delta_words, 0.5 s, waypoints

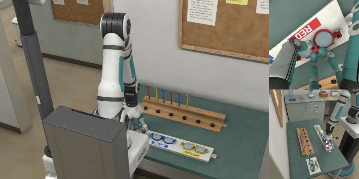R -62 1110 1336, 0 100 0, 45 0 89, 17, tips 0 -14 146, 103 -34 138, 10 14 147, -11 14 147, -105 -34 136. Base. Camera 1146, -3 55 84, 100 5 0

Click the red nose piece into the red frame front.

R up 3 near 1 tipaway 0 close 15t500511493i491504505m492490493r508490493l513504508 B500500500
